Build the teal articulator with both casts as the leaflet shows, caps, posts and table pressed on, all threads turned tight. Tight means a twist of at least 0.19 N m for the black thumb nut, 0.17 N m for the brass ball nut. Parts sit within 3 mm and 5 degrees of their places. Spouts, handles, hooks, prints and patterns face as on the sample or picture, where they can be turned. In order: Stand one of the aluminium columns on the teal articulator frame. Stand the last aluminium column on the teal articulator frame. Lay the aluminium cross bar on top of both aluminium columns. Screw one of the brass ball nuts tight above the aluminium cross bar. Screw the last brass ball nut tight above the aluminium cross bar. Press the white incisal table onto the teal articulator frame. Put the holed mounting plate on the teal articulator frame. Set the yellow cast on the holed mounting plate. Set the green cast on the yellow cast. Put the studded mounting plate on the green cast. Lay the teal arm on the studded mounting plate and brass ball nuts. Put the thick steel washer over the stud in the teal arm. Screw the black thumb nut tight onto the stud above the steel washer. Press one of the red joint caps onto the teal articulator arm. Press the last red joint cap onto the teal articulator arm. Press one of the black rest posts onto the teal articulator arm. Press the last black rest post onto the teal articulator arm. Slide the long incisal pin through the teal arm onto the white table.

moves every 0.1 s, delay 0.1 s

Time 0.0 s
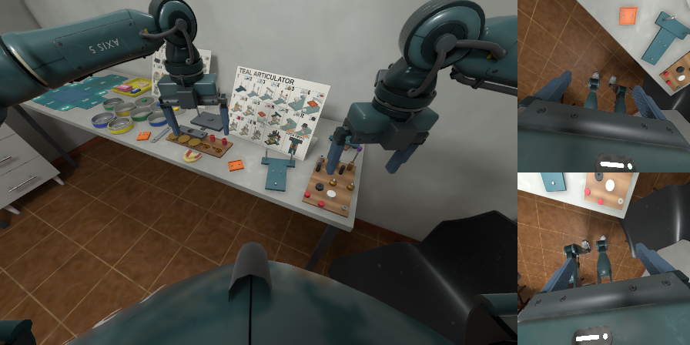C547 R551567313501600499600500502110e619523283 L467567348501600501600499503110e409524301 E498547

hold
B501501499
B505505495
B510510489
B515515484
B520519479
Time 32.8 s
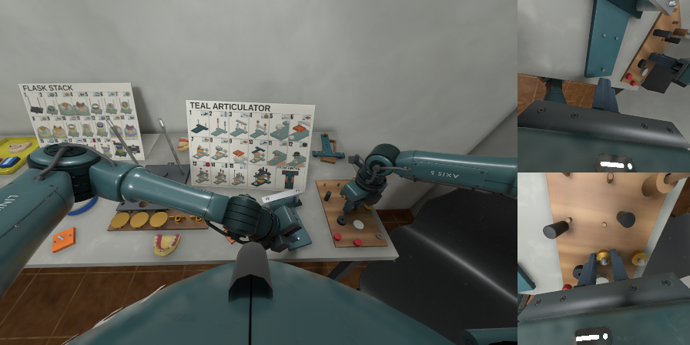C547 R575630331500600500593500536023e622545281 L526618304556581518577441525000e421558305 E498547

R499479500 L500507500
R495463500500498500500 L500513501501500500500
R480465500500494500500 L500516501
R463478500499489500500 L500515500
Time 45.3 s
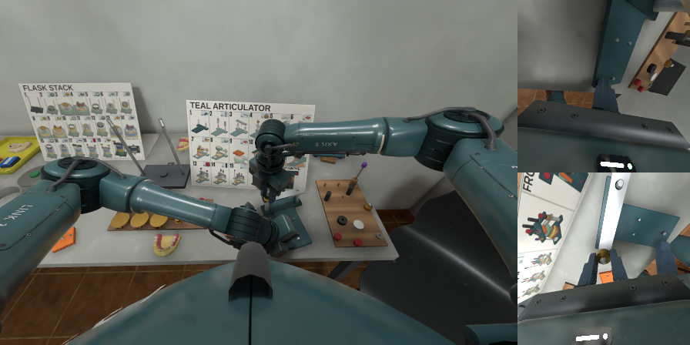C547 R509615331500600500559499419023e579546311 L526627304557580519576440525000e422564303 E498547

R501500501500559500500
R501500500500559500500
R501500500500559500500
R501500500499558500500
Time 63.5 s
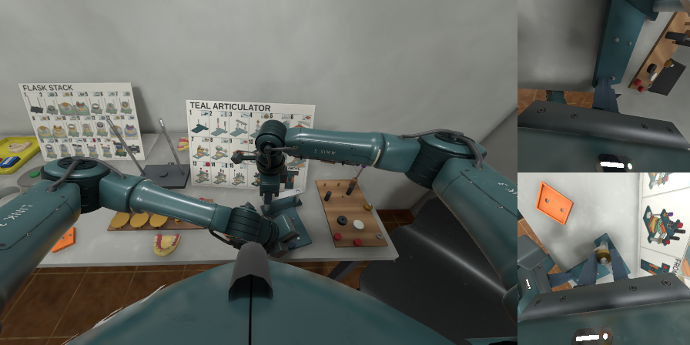C547 R509615331500600500507500600024e580555309 L526627304557580519576440525000e422564303 E498547

R501501500500501500500
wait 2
R501499500
R501497500500500500510
R500497500500500500509
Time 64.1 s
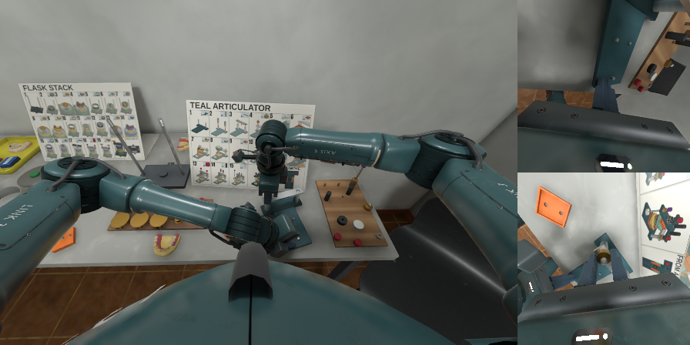C547 R509615331500600500510500600023e580556309 L526627304557580519576440525000e422564303 E498547

hold
R500499500
R500500501500496500500
R500500501500477500500
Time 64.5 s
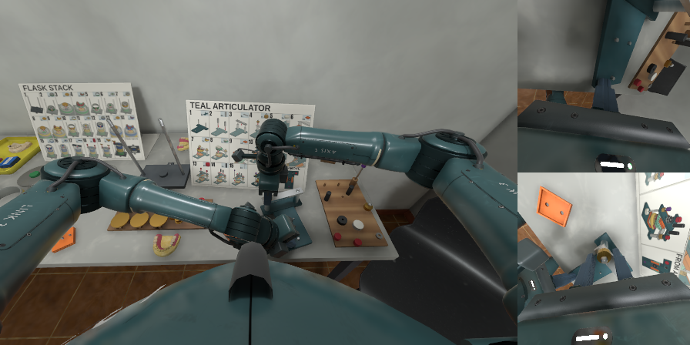C547 R509614331500600500510500600032e580555309 L526627304557580519576440525000e422564303 E498547

R500500500500456500500
R500500500500445500500
R500500500500443500500
R500500501500443500500
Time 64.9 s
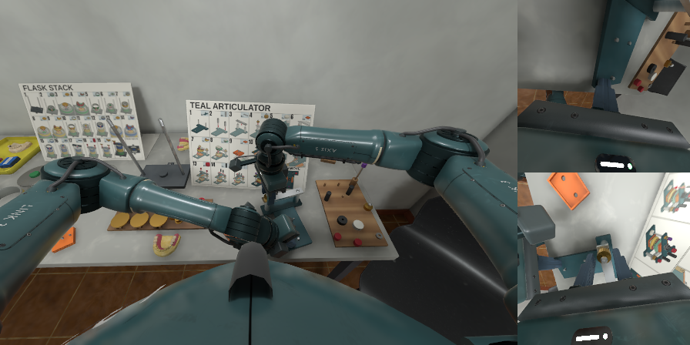C547 R509614331500600499459500591032e580554309 L526627304557580519576440525000e422564303 E498547

R501501500500442500500
R501500500501442500500
R500500500501443500500
R500500501500443500500
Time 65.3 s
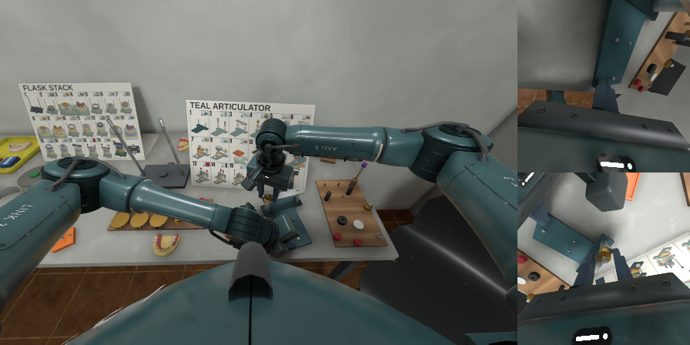C547 R509614331500600500405500531032e580552310 L526627304557580519576440525000e422564303 E498547

R500501501500446500500
R500500501500465500500e500494501
hold
R500500500500498500500
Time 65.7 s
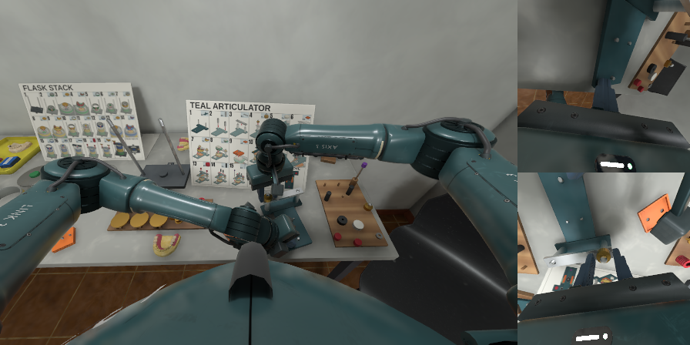C547 R509614331500600500407500462032e580549310 L526627304557580519576440525000e422564303 E498547

R500501500500500500494
hold
R501500500500500500494
R501500500
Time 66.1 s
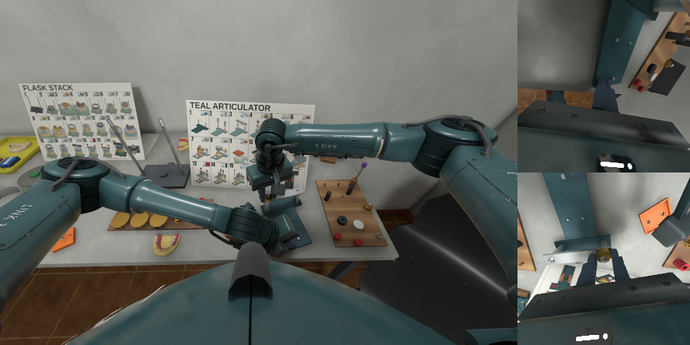C547 R509614331500600500408500460026e580549310 L526627304557580519576440525000e422564303 E498547

R500500500500500500494
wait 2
R500502500
R500504500500504500500
R500504500500523500500
R500504500499545500500
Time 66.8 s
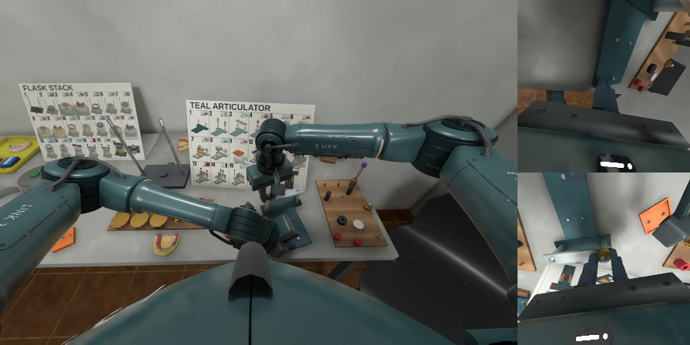C547 R509614332500600500408500461023e580549310 L526627305557580519577440525000e422564303 E498547

R500504500499557501500
R500504500500560501500
R500503500500560500500
R500502500499559500500
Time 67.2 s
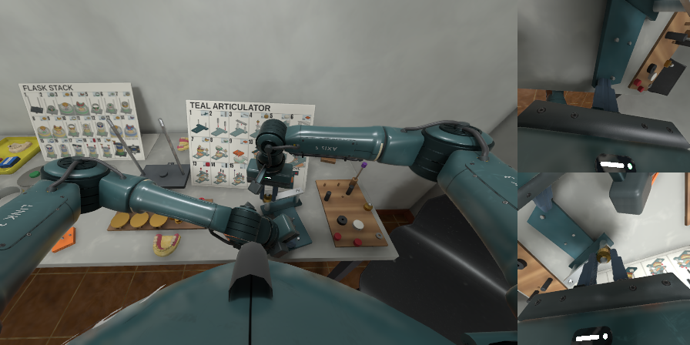C547 R509615332500600500405500531024e580552310 L526627304557580519577440525000e422564303 E498547

R500502500499559500500e500504499
R500502501500556500500
R501502500500535500500
R501501500500515500500
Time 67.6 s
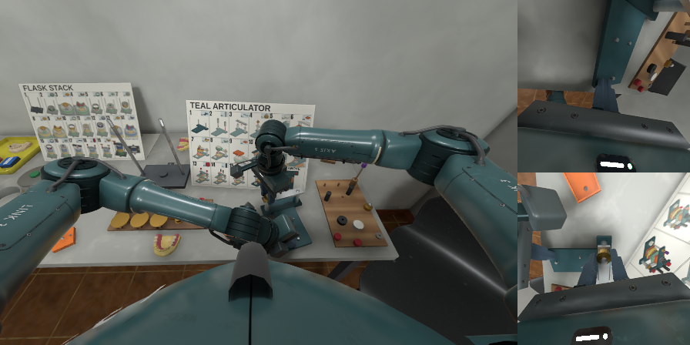C547 R509615331500600500457500590023e580554309 L526627304557580519576440525000e422564303 E498547

hold
hold
R501501500500524500490
R501501500499543500500
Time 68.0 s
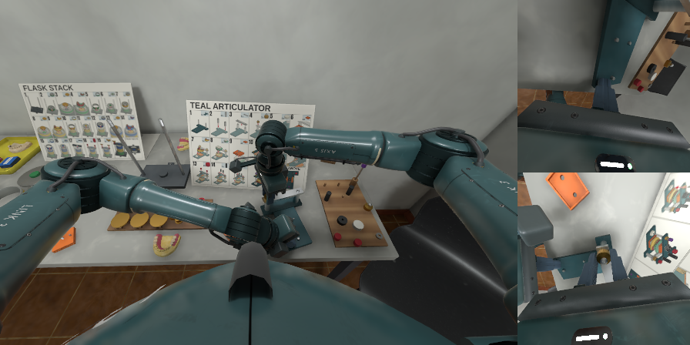C547 R509615331500600500468500595023e580554309 L526627304557580519576440525000e422564303 E498547

R500501500499534500500
R500501500500515500500
hold
hold
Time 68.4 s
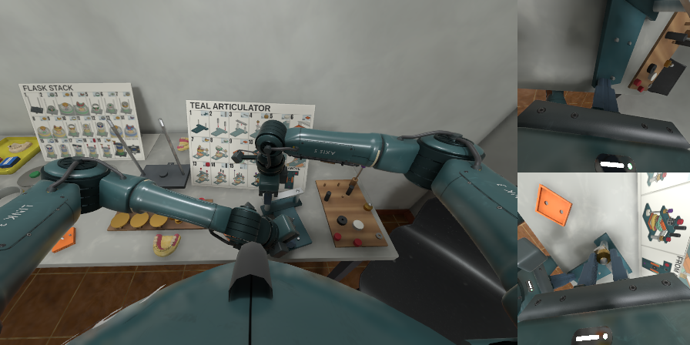C547 R509615331500600500508500600023e580556309 L526627304557580519576440525000e422564303 E498547

hold
hold
R500501500500501500511
hold
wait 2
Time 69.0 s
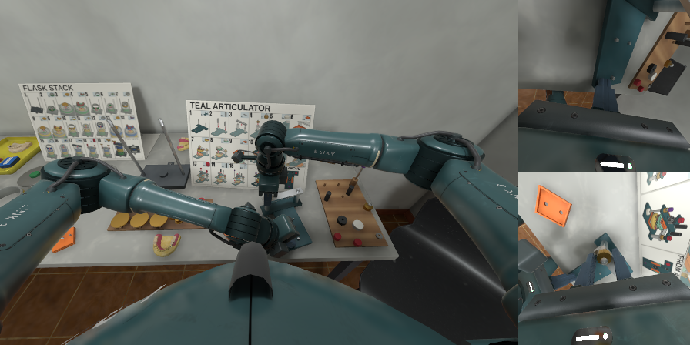C547 R509615331500600500509500600034e580556309 L526627304557580519576440525000e422564303 E498547

R501493500
R502482500
R513480501500497500500
R532489502500492500503
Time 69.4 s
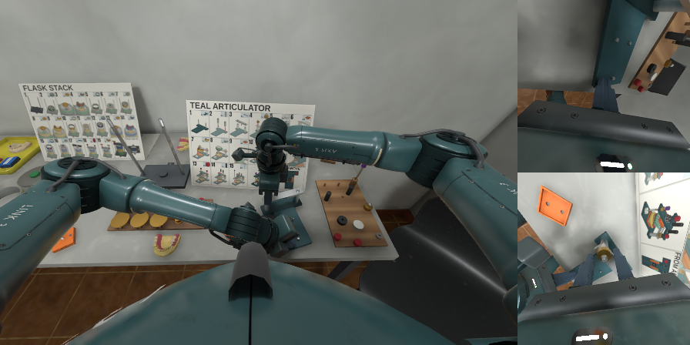C547 R509612331500600500510500600034e580555309 L526627304557580519576440525000e422564303 E498547

R548500502500489500500
R554505501500487500500
R555506501500486500500
R555506502500486500500
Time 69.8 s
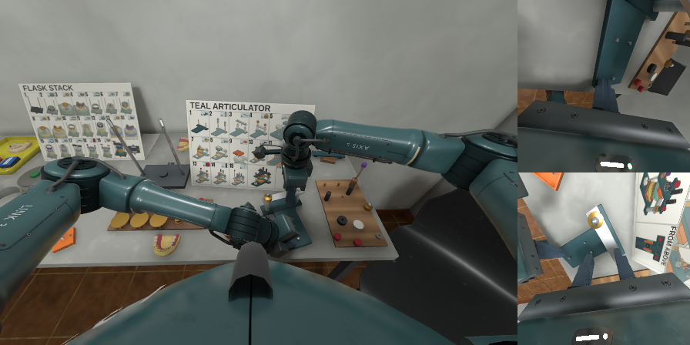C547 R526610332500600500495500600037e595552303 L526627304557580519576440525000e422564303 E498547

R554506502499487500500
R556506501499487500500e536492471
R556506501500486500500
R555506501500486500500
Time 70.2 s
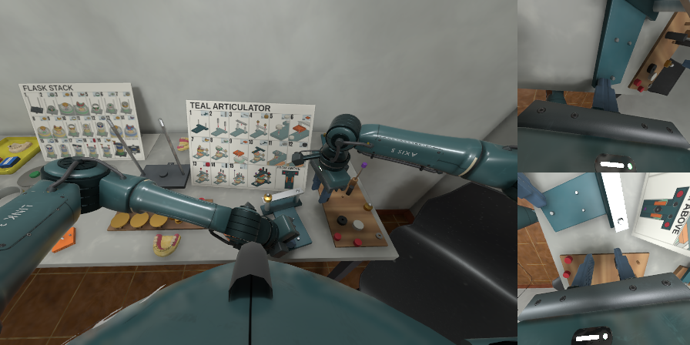C547 R549612332500600499476501597037e612550291 L526627304557580519576440525000e422564303 E498547

R555506502500487499500
R556506502500487499500
R554506501500487500500
R554506501500486500500
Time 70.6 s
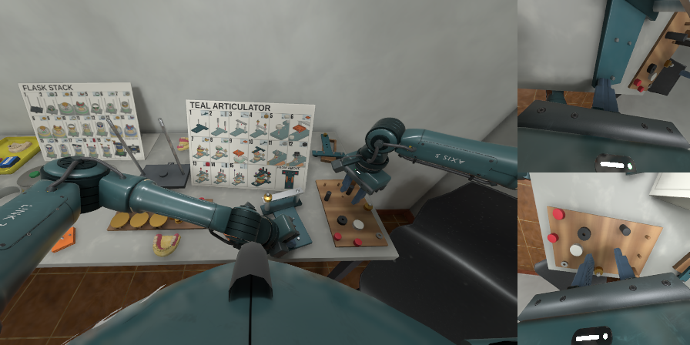C547 R572615332500600499458501591037e623548279 L526627304557580519576440525000e422563303 E498547

R544510501500489500500
R525515501500494500500
R510515500500497499500
R502508501
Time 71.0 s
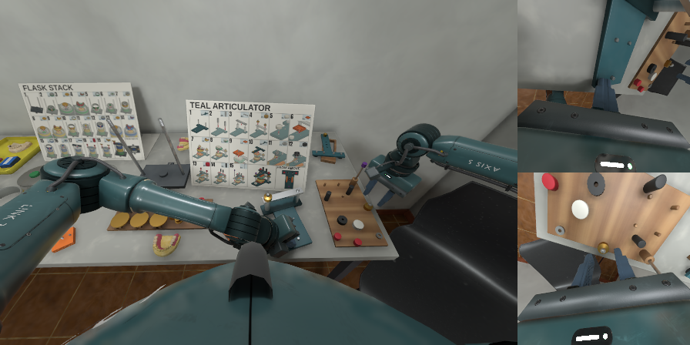C547 R589619332499600499445500583037e627547270 L526627304557580519577440525000e422563303 E498547

hold
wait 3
R500501500
hold
hold
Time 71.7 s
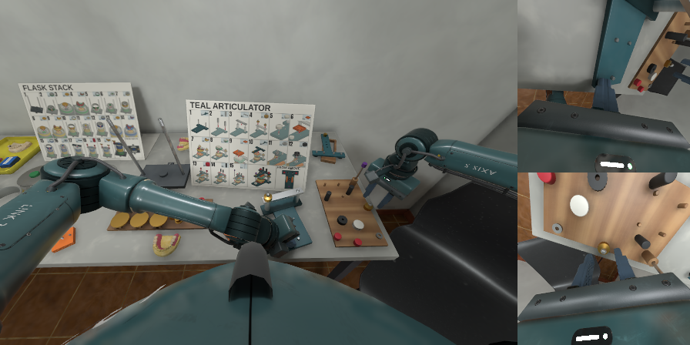C547 R590621333500600499444501583037e627548271 L526627304557580519576440525000e422563303 E498547

R500501501
hold
hold
R500507500
R500513500
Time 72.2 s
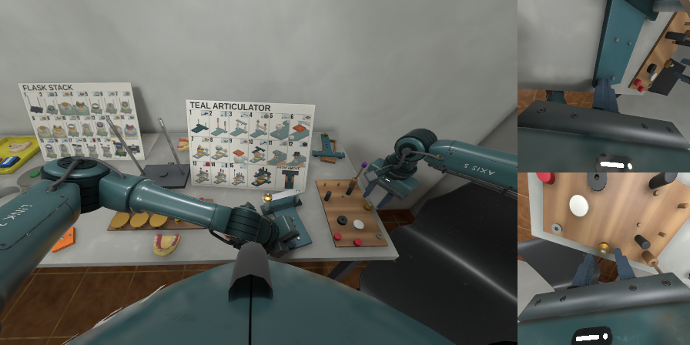C547 R590621333500600499444501583037e627548271 L526627304557580519576440525000e422563303 E498547

R500518500
R501518500e498502503
R500515500
R500510501
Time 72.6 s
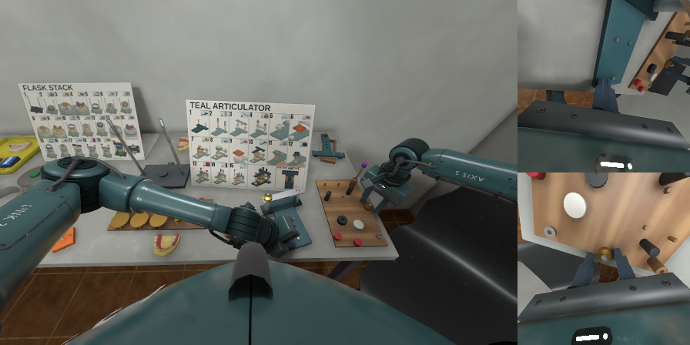C547 R590628332500600499444501583037e626550272 L526627304557580519576440525000e422564303 E498547

R500506500
hold
hold
R500500500500501500463
hold
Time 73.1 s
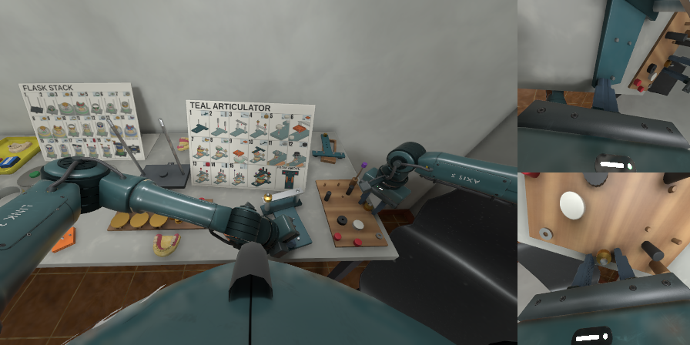C547 R590630332500600499444501583037e626550272 L526627304557580519576440525000e422564303 E498547

hold
hold
hold
hold
R501488501
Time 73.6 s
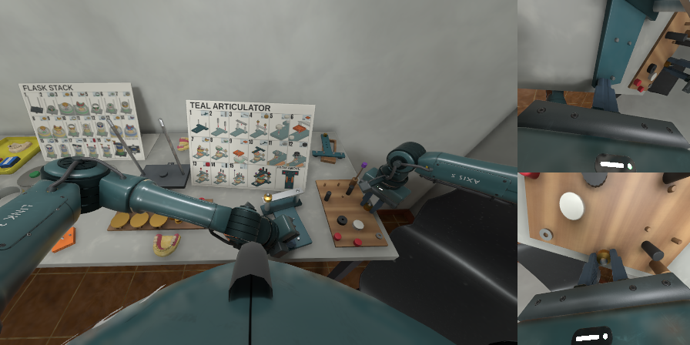C547 R590630332500600499445501583023e626550272 L526627304557580519576440525000e422564303 E498547

R501466501
R500461500500487501500
R500478500500466500500
R500496500500450500500
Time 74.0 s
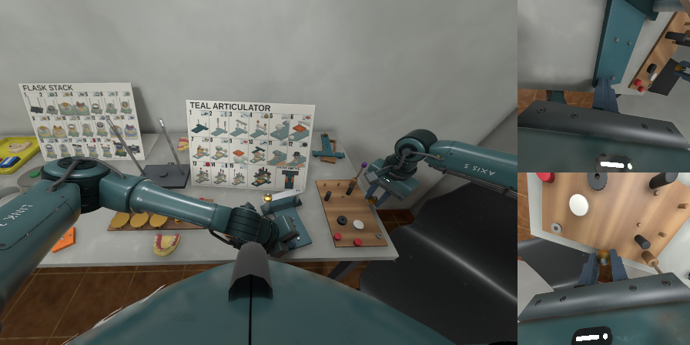C547 R590620333500600500439500579023e628547270 L526627304557580519576440525000e422564303 E498547

R500501501500444500500
R500500500500443500500
R500500500500443500500e500496501
R500501500500443500500
